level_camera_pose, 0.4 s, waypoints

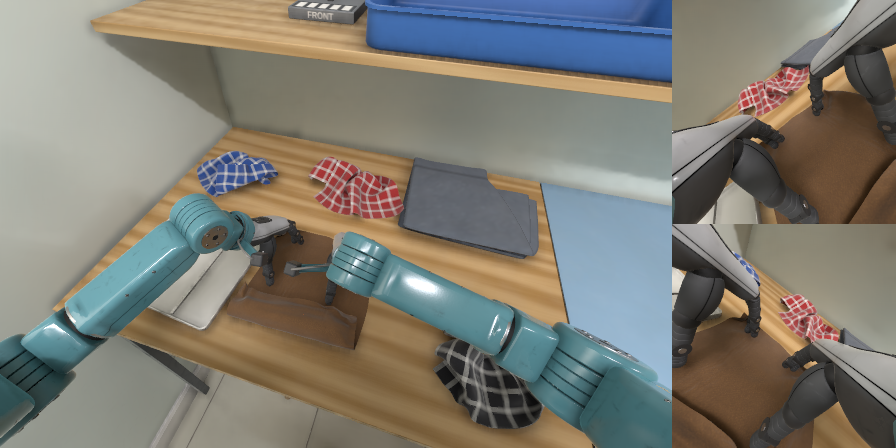R -2 521 326, -19 98 0, 18 3 98, 96, tips 15 -10 124, 21 100 126, 4 106 125. L -107 520 360, 15 98 -9, -41 -2 -91, 96, tips 16 10 123, 21 -104 125, 4 -104 126. Base. Head 9 49. Camera 1323, 0 75 66, 100 0 0
R499630332481598500518503598096t500500500i500500500m500500500 L473630340515598491459498409096t500500500i500500500m500500500 B500500500 E500500

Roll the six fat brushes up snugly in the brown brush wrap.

R501623337t501499500i500504499m500499501 L475623345
